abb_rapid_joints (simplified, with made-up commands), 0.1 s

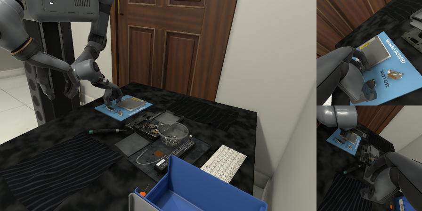R joints -19 62 -7 141 76 -65 -41, 342 -204 721, 1 0 -100, 21 98 1, 27, tips 17 25 124, 26 69 125, 6 69 125, -15 69 121. L joints -23 8 -58 99 -37 -110 149, 228 105 540, 8 2 -100, 11 -99 -1, 11, tips 17 -27 108, 26 -66 109, 6 -44 74, -13 -40 67. Torso joints 526. Base. Camera 883 -468 960, -50 74 -44, 81 59 7
T_ROB_R: MoveAbsJ [-19.2,61.7,-7.4,141.1,76.2,-64.6,-41.2], v10, fine, tool0;
T_ROB_R: g_MoveTo 27.1;
T_ROB_R: Set_thumb [16.9,25.2,123.6];
T_ROB_R: Set_index [25.5,68.9,124.8];
T_ROB_R: Set_middle [5.6,68.6,124.9];
T_ROB_R: Set_ring [-14.5,68.8,121.0];
T_ROB_L: MoveAbsJ [-23.0,8.1,-58.2,99.1,-37.0,-110.0,148.8], v10, fine, tool0;
T_ROB_L: g_MoveTo 11.5;
T_ROB_L: Set_thumb [17.3,-26.8,107.9];
T_ROB_L: Set_index [25.7,-65.8,108.9];
T_ROB_L: Set_middle [5.6,-43.8,74.5];
T_ROB_L: Set_ring [-13.1,-40.2,66.6];
Set_torso [525.7];
Set_base [0.0,0.0,0.0];

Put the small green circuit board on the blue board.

T_ROB_R: g_MoveTo 27.3;
T_ROB_R: Set_thumb [16.8,25.3,123.6];
T_ROB_R: Set_index [25.1,69.0,124.8];
T_ROB_R: Set_middle [5.6,68.6,124.8];
T_ROB_R: Set_ring [-14.4,69.2,120.9];
T_ROB_L: MoveAbsJ [-21.4,6.8,-56.7,101.4,-35.1,-114.4,142.1], v150, fine, tool0;
T_ROB_L: Set_thumb [17.4,-26.9,108.0];
T_ROB_L: Set_index [26.2,-65.8,108.9];
T_ROB_L: Set_middle [5.6,-43.8,74.6];
T_ROB_L: Set_ring [-13.2,-40.2,66.3];
Set_base [0.1,0.0,0.0];
